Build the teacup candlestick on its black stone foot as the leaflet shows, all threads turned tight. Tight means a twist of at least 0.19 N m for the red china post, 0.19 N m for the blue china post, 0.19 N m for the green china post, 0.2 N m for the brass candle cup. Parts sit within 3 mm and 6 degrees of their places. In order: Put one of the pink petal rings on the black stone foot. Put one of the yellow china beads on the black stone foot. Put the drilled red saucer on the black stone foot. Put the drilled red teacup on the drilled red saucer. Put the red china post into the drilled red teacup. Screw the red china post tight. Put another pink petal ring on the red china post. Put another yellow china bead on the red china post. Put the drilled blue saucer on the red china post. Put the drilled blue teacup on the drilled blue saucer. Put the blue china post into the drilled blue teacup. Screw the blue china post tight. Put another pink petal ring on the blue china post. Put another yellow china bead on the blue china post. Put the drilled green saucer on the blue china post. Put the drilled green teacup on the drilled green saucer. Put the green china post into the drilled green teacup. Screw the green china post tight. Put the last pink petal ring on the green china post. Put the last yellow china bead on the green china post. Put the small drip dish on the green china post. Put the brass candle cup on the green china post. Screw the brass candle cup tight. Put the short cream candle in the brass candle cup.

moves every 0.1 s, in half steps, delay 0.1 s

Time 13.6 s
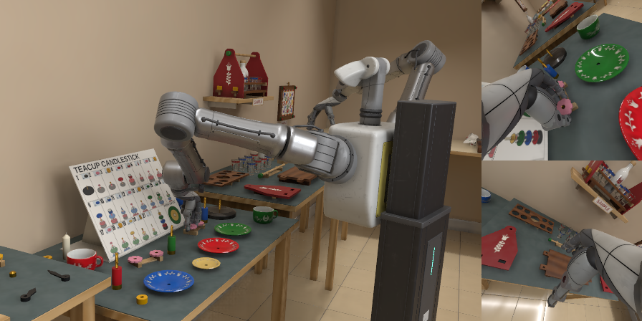C511 R589559778500600500424500565104t509490633i525612635m507613635r489613631e669482705 L461633652500600500475500403033t514476634i526427635m506427635r489456563e458531557

L534416535500480500500t502481495r500499498
L546424551500478500500t502481495i498510497
L553438568500478500500t501481496r500498499
L554452579500480500500t501481496
L545468588502482501500t502481496
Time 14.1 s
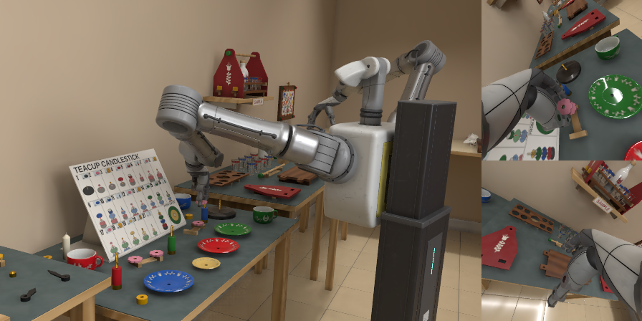C511 R589559778500600500424500565104t509490633i525612635m507613635r489613631e668482705 L470613663500600500493500400032t514476634i526427635m507427635r489454560e459527558

L534482596502482501500t502480495i499509498
L525500600503482499500t502480495e493520606
L520514602502480501500t502480495
L519526599502478501500t501481496
L519536595502474501500t501481496
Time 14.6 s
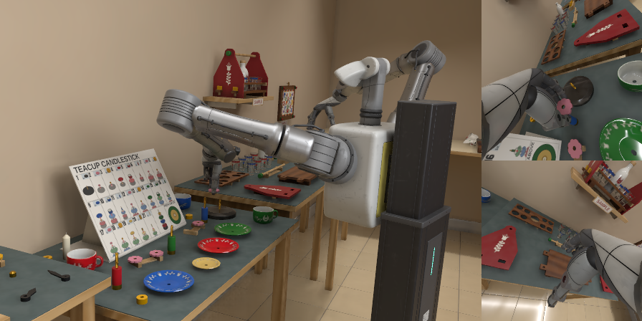C511 R589559778500600500424500565104t509490633i525612635m507613635r489613631e668482705 L479610689500600499510499400032t514476634i526427635m507427635r489453560e457531583

L518544588502474501500t501481496
L516542578502474501500t501481496
L513538554502480501500t501481495
L509530531502486501500t501481495e510530541
L501516512t501481495
